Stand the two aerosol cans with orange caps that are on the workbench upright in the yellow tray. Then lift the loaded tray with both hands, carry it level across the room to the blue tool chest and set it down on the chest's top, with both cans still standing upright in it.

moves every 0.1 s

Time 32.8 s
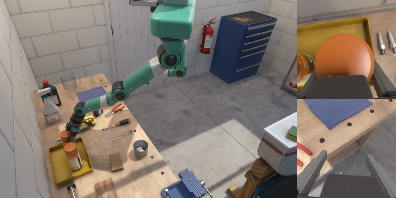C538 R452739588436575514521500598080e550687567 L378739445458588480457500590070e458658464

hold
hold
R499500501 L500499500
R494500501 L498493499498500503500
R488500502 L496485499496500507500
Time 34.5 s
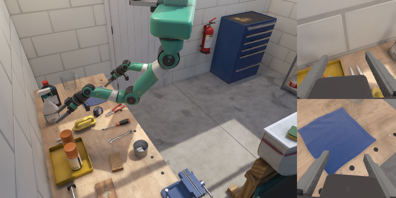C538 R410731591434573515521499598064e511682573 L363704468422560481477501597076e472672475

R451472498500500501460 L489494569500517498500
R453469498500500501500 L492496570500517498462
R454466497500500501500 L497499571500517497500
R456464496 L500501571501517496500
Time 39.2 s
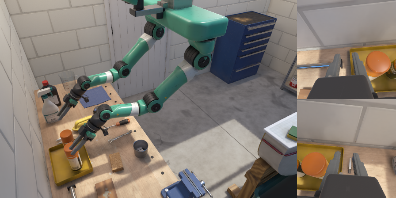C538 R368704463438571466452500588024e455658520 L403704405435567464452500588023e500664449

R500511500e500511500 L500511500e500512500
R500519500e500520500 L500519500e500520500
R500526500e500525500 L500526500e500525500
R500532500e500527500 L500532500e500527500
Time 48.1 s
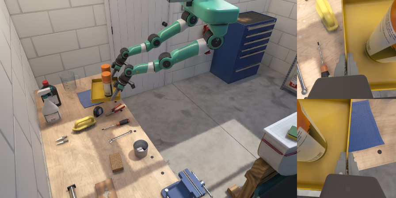C538 R421723596448585491482500598002e506653616 L433723533448585491482500598002e521653537

B437457464
B436456464
B435456463
B434455463
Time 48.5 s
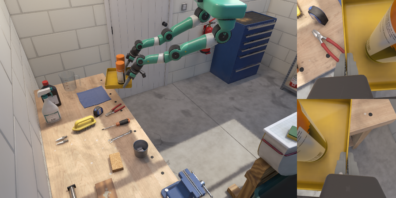C538 R446723635447585496493500600002e532653646 L451722571448585496492500600002e539653566

B434455463
R499499500 B434455463
B434456463
B434456463
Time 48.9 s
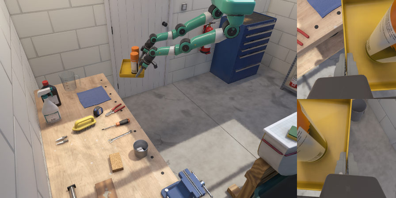C538 R475723672447585502503500600002e562653674 L474722608447585502503500600002e560652593

B435456463
B436456464
B438457465
B439458466
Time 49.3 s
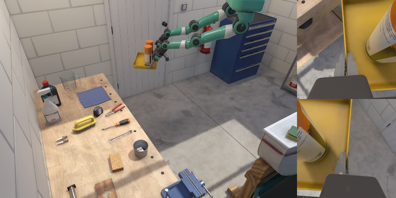C538 R507723705448585507514500599002e594653698 L499723641448585507513500599002e584652618

B441459466
B442461467
B444462468
B446463469
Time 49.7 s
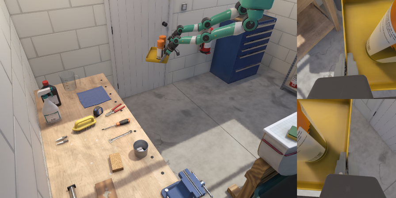C538 R535723728449585511522500598002e625653716 L521722665449585511522500598002e607652638

B448464471
B451466472
B454468474
B457470475
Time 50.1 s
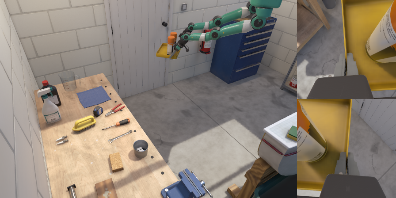C538 R567723751450585516530500595002e653653730 L548723690450585516530500595002e629652653

B460472477
B463474479
B466476481
B469478482
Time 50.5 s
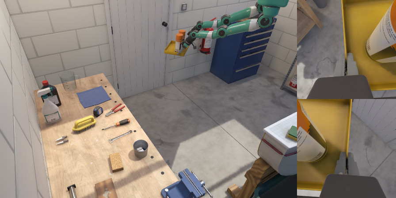C538 R590723765451585519536500593002e675653739 L567723705451585519536500593002e646652663

B472480484
B476483486
B480486489
B484488491
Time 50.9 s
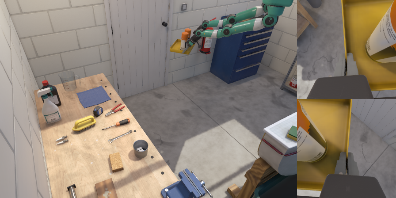C538 R605723772452585521540500592002e689653744 L579723713452585521540500592002e658652670

B487491493
B491494495
B495496497
hold
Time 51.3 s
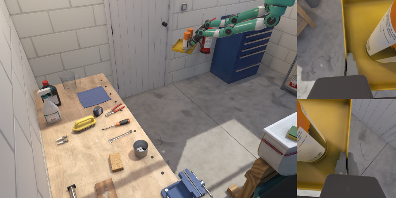C538 R610723775452585522541500591002e695653745 L584723716452585522541500591002e662652672

B500497499
B500493498
B500488496
B500483494
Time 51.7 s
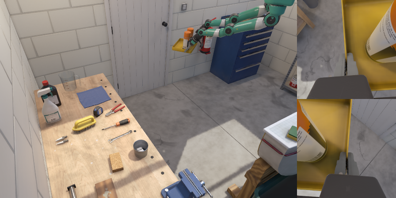C538 R611723778452585522541500591002e697653748 L585723719452585522541500591002e663652675

B500479493
B500475492
B500471491
B501467489
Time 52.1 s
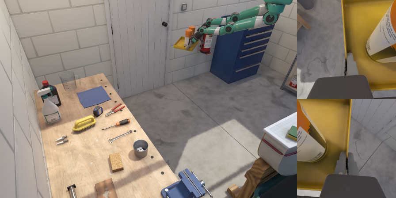C538 R618723792453585523544500590002e702653758 L591723734453585523544500590002e667652686

B501463488
B500459487
B500455486
B500451484
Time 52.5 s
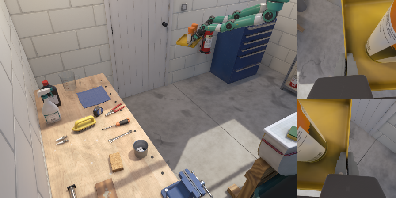C538 R630723812454585525547500588002e712653775 L600723756454585525547500588002e674652703

B500448483
B500445482
B500442481
B500438480
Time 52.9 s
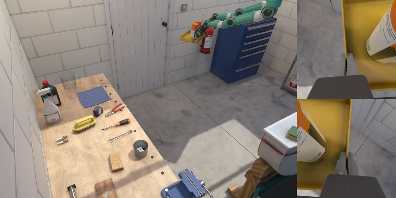C538 R646723839455585527552500586002e726653796 L613723784455585527552500586002e685652727

B500435480
B500433479
B500431478
B500429477
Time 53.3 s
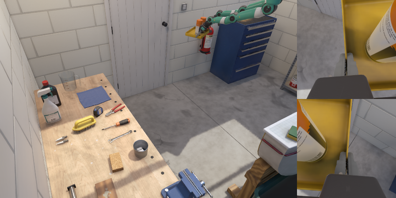C538 R665723866456585530556500583002e744653822 L629723813457585530556500583002e699652756

B500427476
B500425476
B500424475
B500422475
